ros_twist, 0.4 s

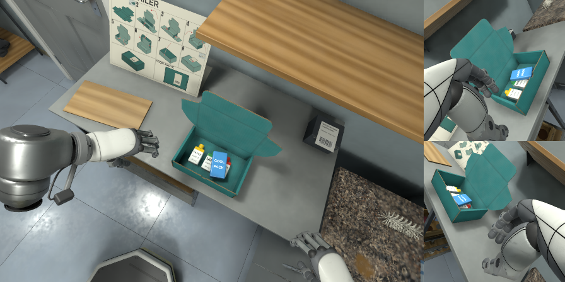R 576 -365 196, 19 10 -98, 79 57 21, 35, tips 14 25 134, 25 77 135, 7 76 135, -12 77 131. L 595 112 209, 15 -10 -98, -80 58 -18, 59, tips 13 -13 134, 25 -88 135, 6 -89 135, -11 -89 131. Base. Camera 502 -82 738, 40 8 -91, 45 -88 12

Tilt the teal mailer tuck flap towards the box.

right_twist: {linear: {x: 0.151, y: 0.123, z: 0.125}, angular: {x: 0.21, y: -0.45, z: -0.04}}
right_gripper: {position: 0.034}
right_thumb: {thumb_x: 0.000, thumb_y: 0.000, thumb_z: 0.000}
right_index: {index_x: 0.000, index_y: 0.000, index_z: 0.000}
right_middle: {middle_x: 0.000, middle_y: 0.000, middle_z: 0.000}
right_ring: {ring_x: 0.000, ring_y: 0.000, ring_z: 0.000}
left_twist: {linear: {x: 0.029, y: 0.024, z: -0.099}, angular: {x: -0.09, y: 0.13, z: -0.76}}
left_gripper: {position: 0.039}
left_thumb: {thumb_x: 0.000, thumb_y: -0.011, thumb_z: 0.000}
left_index: {index_x: 0.000, index_y: 0.020, index_z: 0.000}
left_middle: {middle_x: -0.001, middle_y: 0.020, middle_z: 0.000}
left_ring: {ring_x: 0.000, ring_y: 0.020, ring_z: 0.000}
cmd_vel: {linear: {x: 0.000, y: 0.000}, angular: {z: 0.000}}
